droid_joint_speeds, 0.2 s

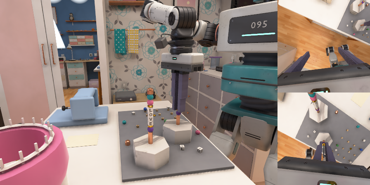R joints 111 24 -112 98 -73 75 -104, 453 -92 895, 0 0 -100, -15 -99 0, 13. L joints 131 55 -100 115 -59 101 -118, 355 234 1065, 0 0 -100, 0 -100 0, 128. Torso joints 306. Base. Camera 868 231 1078, -60 -76 -25, -78 63 -2

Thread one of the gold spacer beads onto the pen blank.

[0.00, 0.00, 0.00, 0.00, 0.00, 0.00, 0.00, 0.81, 0.00, 0.00, 0.00, 0.00, 0.00, 0.00, 0.00, 0.00, 0.000, 0.000, 0.000, 0.00]
